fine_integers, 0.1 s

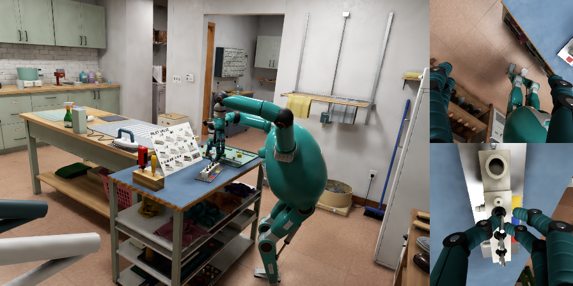R 482 -23 914, -8 9 -99, -98 17 10, 8, tips 0 -9 146, 12 23 146, -12 8 147. L 398 425 1156, 0 0 -100, 35 -94 1, 126, tips 0 75 145, 12 -74 147, -12 -74 147. Base. Camera 208 1799 1597, 14 -95 -29, -98 -17 7
48184,-2344,91439,20141,-23982,-1954,786,0,-945,14550,1151,2312,14636,-1152,788,14715,39776,42540,115627,30873,5524,29,12610,0,7514,14545,1151,-7408,14653,-1152,-7408,14653,0,0,0

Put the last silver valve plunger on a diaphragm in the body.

48223,-2320,91342,20145,-23993,-1734,0,0,-572,14394,1151,2323,14631,-1151,77,14417,39777,42543,115620,30875,5525,26,12610,0,7514,14545,1151,-7409,14653,-1151,-7409,14653,1,-3,0
